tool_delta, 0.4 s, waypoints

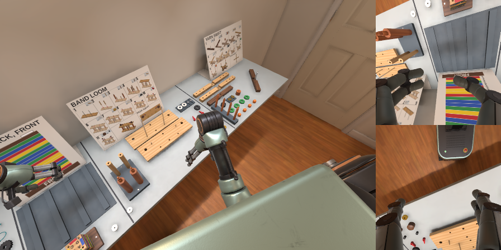R 73 651 325, 0 100 0, -92 0 -38, 126, tips 0 -75 146, 12 74 147, -12 74 147. L -458 540 175, 7 97 24, -87 17 -46, 52, tips 0 35 132, 12 -34 133, -12 -33 133. Base. Camera 787, 0 80 60, 100 -1 0

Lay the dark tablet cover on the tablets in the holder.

R500496500499500500500 L500495499500500500501t500501500i500500499m500499500 B512421565
